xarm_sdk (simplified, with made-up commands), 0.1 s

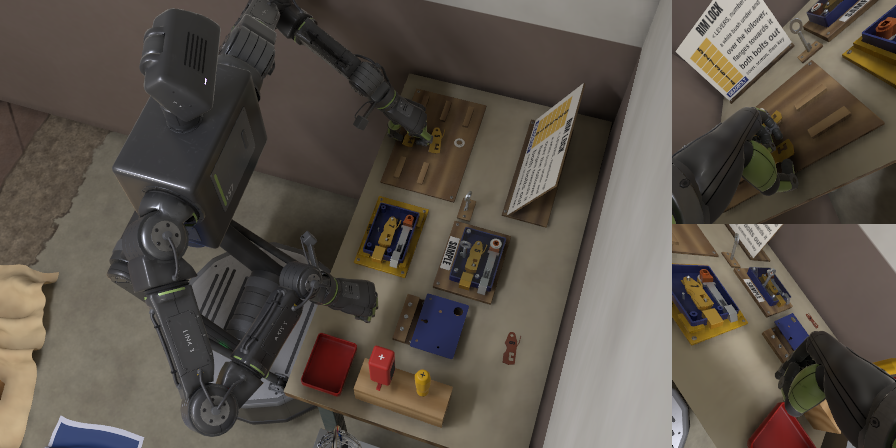R 375 -105 91, 0 -1 -100, 91 41 -1, 0, tips 21 44 80, 18 47 124, 6 44 74, -10 40 66, -22 39 60. L 341 376 7, 2 1 -100, -100 1 -2, 19, tips 17 -23 107, 17 -71 108, 6 -43 74, -10 -40 66, -22 -39 60. Base. Camera 669 -725 1755, -22 42 -88, 94 33 -7
right.set_servo_cartesian([374.6, -104.7, 90.9, -179.6, 0.3, 114.1])
right.set_gripper_position(0)
right.move_thumb(21.2, 44.3, 80.5)
right.move_index(17.8, 46.6, 124.1)
right.move_middle(6.0, 43.8, 74.4)
right.move_ring(-9.9, 40.1, 66.5)
right.move_little(-22.1, 38.6, 59.6)
left.set_servo_cartesian([340.6, 376.4, 6.8, -178.8, 0.7, -90.4])
left.set_gripper_position(172)
left.move_thumb(16.5, -22.9, 106.7)
left.move_index(17.0, -71.3, 107.7)
left.move_middle(6.0, -43.4, 74.4)
left.move_ring(-9.8, -40.1, 65.8)
left.move_little(-21.5, -38.6, 59.7)
base.move(0.0, 0.0, 0.0)

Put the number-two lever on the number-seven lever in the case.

right.set_servo_cartesian([374.4, -104.7, 91.0, -179.6, 0.2, 114.1])
right.move_thumb(21.1, 44.5, 80.5)
right.move_index(17.6, 47.6, 125.0)
right.move_middle(6.0, 43.8, 74.3)
right.move_ring(-10.0, 40.2, 66.6)
right.move_little(-21.8, 38.8, 59.6)
left.set_servo_cartesian([340.7, 376.4, 6.8, -178.7, 0.7, -90.4])
left.set_gripper_position(127)
left.move_thumb(17.5, -28.9, 106.7)
left.move_index(17.0, -65.3, 107.7)
left.move_middle(5.7, -43.4, 73.8)
left.move_ring(-9.9, -40.2, 65.8)
left.move_little(-21.0, -39.3, 59.0)
base.move(0.2, -0.1, 0.0)
